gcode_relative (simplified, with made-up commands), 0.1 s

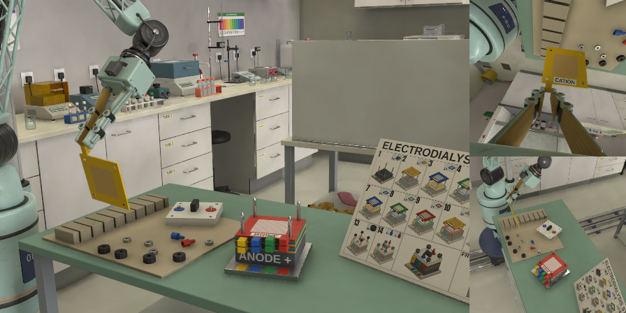R 415 -149 1121, -35 -62 -70, 90 -43 -6, 16. Base. Camera 1006 -1465 1397, -15 96 -23, 99 15 -3

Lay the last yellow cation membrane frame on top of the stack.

G91 G1 X20.7 Y-10.3 Z1.0 A2.9 B-0.8 C0.5 S10.9
